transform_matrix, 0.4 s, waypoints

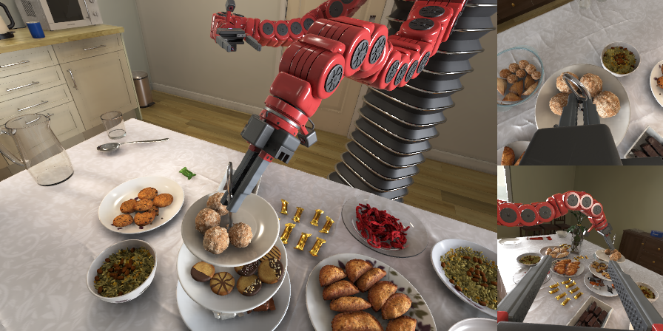R 620 18 1136, -3 100 -7, 100 3 3, 80. L 793 475 1007, 59 19 -78, 31 -95 0, 7. Camera 873 759 1298, -28 -75 -59, -94 34 3
right matrix: -0.035 0.999 -0.028 0.620 0.070 0.030 0.997 0.018 0.997 0.033 -0.071 1.136; gripper: 0.080
left matrix: 0.745 0.312 0.590 0.793 0.245 -0.950 0.193 0.475 0.621 0.000 -0.784 1.007; gripper: 0.007

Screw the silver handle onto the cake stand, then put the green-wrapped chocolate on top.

right matrix: -0.035 0.999 -0.028 0.621 0.070 0.030 0.997 0.018 0.997 0.033 -0.071 1.136
left matrix: 0.767 0.243 0.594 0.794 0.188 -0.970 0.154 0.474 0.614 -0.006 -0.789 1.004; gripper: 0.000
